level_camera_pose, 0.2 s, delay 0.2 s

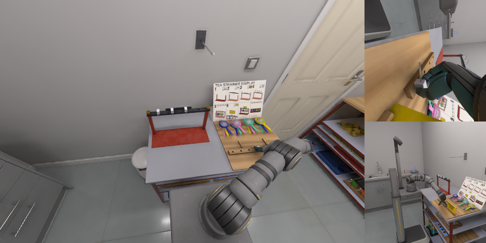R 491 693 408, -7 82 57, -99 0 -12, 12, tips 13 25 104, 17 50 105, 3 49 105. Base. Head -8 47. Camera 1555, 0 73 68, 100 0 0
R623673352493582557401500488012t500500500i500500500m500500500 B500500500 E500500

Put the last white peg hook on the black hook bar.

R623670352493582557401500488000t501513496i500493497m500496499
